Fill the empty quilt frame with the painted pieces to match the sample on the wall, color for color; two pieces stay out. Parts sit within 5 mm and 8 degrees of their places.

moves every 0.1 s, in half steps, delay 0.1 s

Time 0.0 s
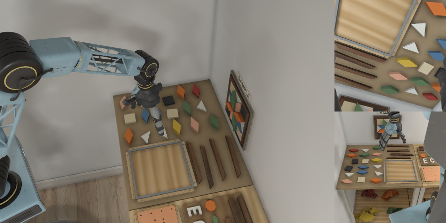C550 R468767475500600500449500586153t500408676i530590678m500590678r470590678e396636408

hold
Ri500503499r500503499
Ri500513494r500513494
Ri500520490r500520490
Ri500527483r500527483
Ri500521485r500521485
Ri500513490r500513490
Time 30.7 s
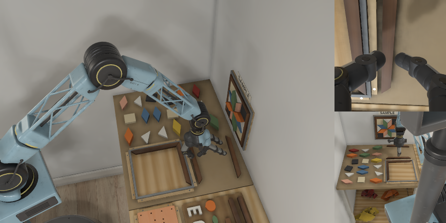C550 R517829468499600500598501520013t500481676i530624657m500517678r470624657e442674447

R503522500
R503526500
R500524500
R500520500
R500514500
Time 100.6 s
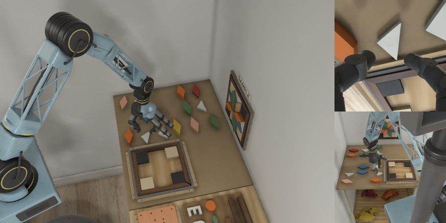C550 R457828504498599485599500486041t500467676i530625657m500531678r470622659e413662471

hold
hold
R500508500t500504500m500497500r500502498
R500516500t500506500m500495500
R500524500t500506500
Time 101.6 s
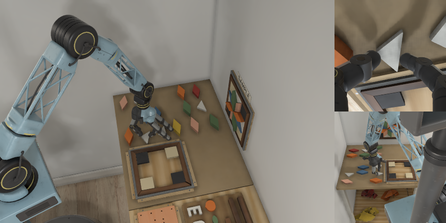C550 R457836505498599486599500487025t500475676i530623659m500523678r470620661e415667474

Rt500501500i500502498m500500501r500504496
Rr500502498
Rt500499500i500501499
hold
Rt500501500m500498499
Rt500504500m500494499
Rm500495500
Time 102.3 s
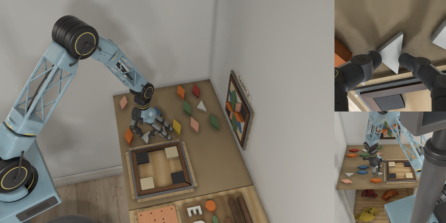C550 R457837505499599486599500487023t500476676i530625657m500522678r470625657e416668475

Rt500504500m500496500
Rt500504500m500501500
Rt500504500
Rt500501500i500499501m500496499r500499501
Rt500501499i500494505m500494498r500494505
Ri500493506r500493506
Ri500492506r500492506
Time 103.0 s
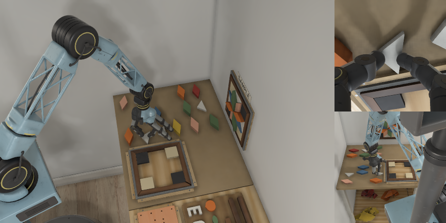C550 R457837505499599486599500487016t500480676i530623658m500519678r470623658e415667475

Ri500493505r500492506
Ri500493505
hold
R500498500r500497502
R500488500
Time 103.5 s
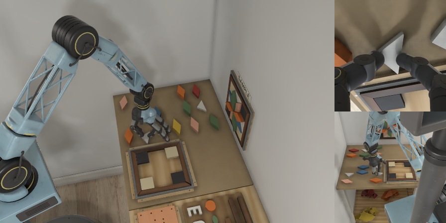C550 R457837505499599486599500487016t500479675i530612667m500519678r470612666e416668475

R501476498
R502460494500504500500
R506454485500510500500
R513466465500520500500
R520484443500532503500
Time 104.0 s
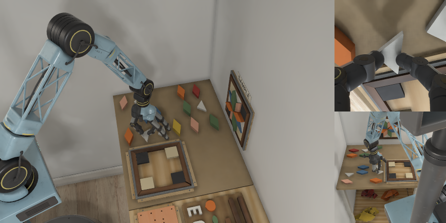C550 R458829503498599486599499483016t500479676i530611667m500518678r470611668e413662471

R527496418500544503500
R534498403500552500500
R534500396500554500500
R537500396500552500500
R538500394499552502500e535494446
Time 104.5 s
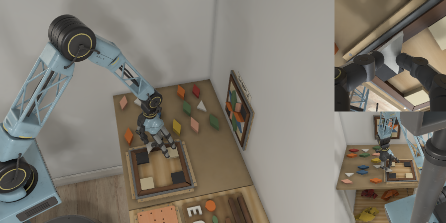C550 R465827482493599489584500446016t500479676i530611667m500518678r470611668e418659461

R536498393499554502500
R535500394500554500500
R534500396500552500500
R532500402498550499500
R529500412498548499500
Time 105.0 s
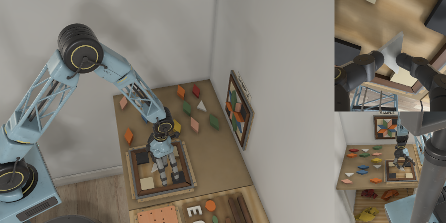C550 R475827454488599494548501412016t500479676i530611667m500518678r470611668e427658447

R523502435500536500500
R515508456500524500500
R508516479
R502520494498504499500
R500514500
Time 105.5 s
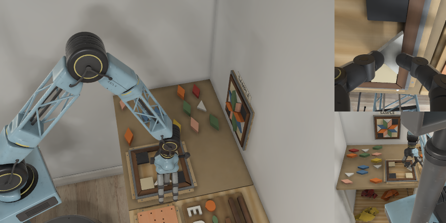C550 R480829438486599497521500402016t500479676i530611667m500518678r470611668e432659439

hold
hold
hold
hold
R501504498
R502506497
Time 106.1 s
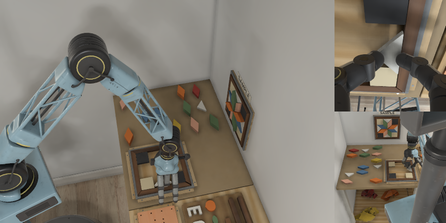C550 R480831438487599497521500402016t500479676i530611667m500518678r470611668e433661440

hold
R501502498
R500502500
R500506500
R500508500
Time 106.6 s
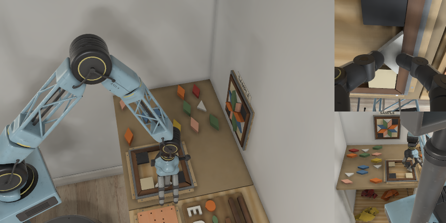C550 R480832438487599497521500402016t500479676i530611667m500518678r470611668e434661440

R500508500
R500506500
R501506498
R501506498
R501506498
